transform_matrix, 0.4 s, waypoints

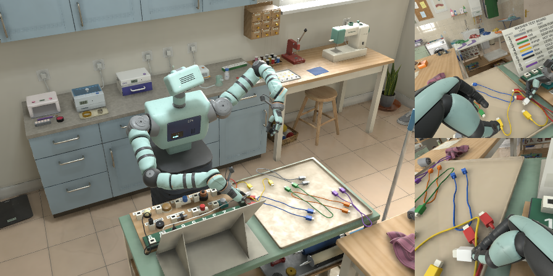R 558 127 23, -38 72 -59, 89 12 -43, 0, tips 13 33 105, 14 43 106, 5 36 61. L 426 332 247, 0 -50 -87, -100 0 0, 15, tips 12 -20 104, 13 -59 105, 6 -36 62. Base. Camera 1841 -606 1320, -77 33 -55, 41 91 -2
right matrix: 0.241 0.895 -0.375 0.558 0.686 0.116 0.719 0.127 0.687 -0.431 -0.585 0.023; gripper: 0.000; thumb: 0.013 0.033 0.105; index: 0.014 0.043 0.106; middle: 0.005 0.036 0.061
left matrix: 0.005 -1.000 0.001 0.426 -0.867 -0.005 -0.498 0.332 0.498 0.002 -0.867 0.247; gripper: 0.015; thumb: 0.012 -0.020 0.104; index: 0.013 -0.059 0.105; middle: 0.006 -0.036 0.062
base: 0.000 0.000 0.000

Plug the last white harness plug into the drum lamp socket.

right matrix: 0.240 0.893 -0.381 0.557 0.685 0.122 0.718 0.129 0.688 -0.433 -0.583 0.040; thumb: 0.013 0.044 0.102; index: 0.016 0.034 0.102; middle: 0.005 0.037 0.057
left matrix: 0.005 -1.000 0.001 0.427 -0.866 -0.005 -0.500 0.333 0.500 0.002 -0.866 0.246; thumb: 0.013 -0.020 0.104; middle: 0.005 -0.037 0.061
